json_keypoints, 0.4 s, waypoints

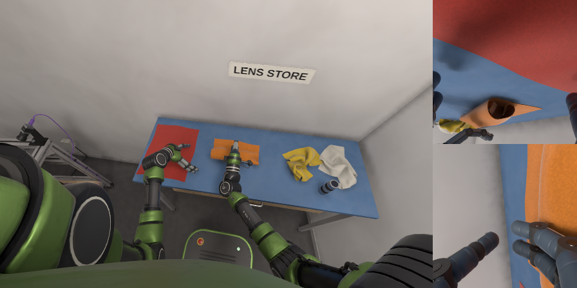R 572 -4 921, 91 1 -42, -42 -1 -91, 12, tips 0 -15 146, 12 15 147, -12 15 147. L 493 209 875, 29 -58 -76, 89 45 0, 126, tips 0 75 146, 12 -74 147, -12 -74 147. Base. Camera 99 12 1710, 51 9 -86, 17 -99 0
{"right": {"points": [462.9, -5.0, 972.0, 578.5, -3.4, 936.0, 564.8, -3.6, 906.5], "thumb": [0.0, -14.9, 145.6], "index": [11.5, 14.7, 146.8], "middle": [-11.5, 14.6, 146.9]}, "left": {"points": [458.4, 278.7, 966.7, 558.0, 242.3, 874.6, 427.5, 176.7, 875.3], "thumb": [0.0, 74.9, 145.7], "index": [11.5, -74.1, 146.8], "middle": [-11.5, -73.7, 146.6]}, "base": [0.0, 0.0, 0.000]}

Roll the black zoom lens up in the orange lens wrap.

{"right": {"points": [443.7, -4.9, 959.8, 559.5, -3.3, 924.2, 545.6, -3.5, 894.4], "thumb": [0.0, -15.1, 145.4], "index": [11.5, 14.4, 146.7], "middle": [-11.5, 14.4, 146.9]}, "left": {"points": [458.8, 278.6, 966.5, 558.4, 242.2, 874.4, 427.9, 176.5, 875.0], "thumb": [0.0, 74.2, 145.8], "index": [11.5, -73.2, 146.9], "middle": [-11.5, -73.6, 146.7]}}
